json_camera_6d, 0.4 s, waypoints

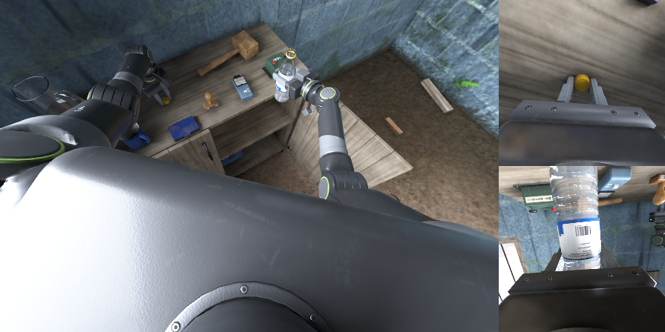R 124 -340 712, -57 -67 48, -81 54 -21, 60. L -364 -289 849, 0 36 93, -70 67 -26, 31. Camera 1555, 0 -36 -93
{"right": {"position": [0.124, -0.340, 0.712], "rotation": [0.123, 0.511, 0.851, -0.812, 0.545, -0.210], "gripper": 0.060}, "left": {"position": [-0.364, -0.289, 0.849], "rotation": [0.717, 0.650, -0.251, -0.697, 0.670, -0.256], "gripper": 0.031}}

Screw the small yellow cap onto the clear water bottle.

{"right": {"position": [0.124, -0.341, 0.712], "rotation": [0.121, 0.514, 0.849, -0.811, 0.545, -0.214], "gripper": 0.053}, "left": {"position": [-0.365, -0.289, 0.847], "rotation": [0.719, 0.649, -0.249, -0.695, 0.670, -0.260], "gripper": 0.024}}
